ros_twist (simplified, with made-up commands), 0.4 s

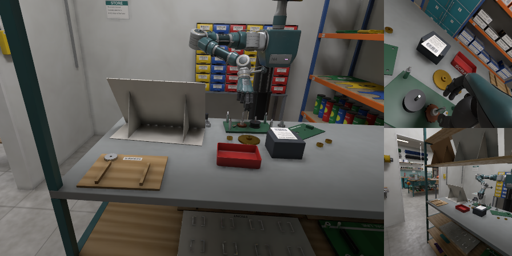R 463 -271 117, 0 0 -100, 100 -7 0, 36, tips 14 22 125, 23 72 125, 6 73 125, -10 40 66, -21 39 59. Base. Camera 1528 -601 455, -92 5 -39, 5 100 2

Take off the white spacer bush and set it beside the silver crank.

twist: {linear: {x: 0.004, y: -0.023, z: -0.001}, angular: {x: -0.02, y: 0.01, z: 0.03}}
gripper: {position: 0.036}
thumb: {thumb_x: 0.000, thumb_y: 0.000, thumb_z: 0.000}
index: {index_x: 0.000, index_y: 0.000, index_z: 0.000}
middle: {middle_x: 0.000, middle_y: 0.000, middle_z: 0.000}
ring: {ring_x: 0.000, ring_y: 0.000, ring_z: 0.000}
little: {little_x: 0.000, little_y: 0.000, little_z: 0.000}
cmd_vel: {linear: {x: 0.000, y: 0.000}, angular: {z: 0.000}}
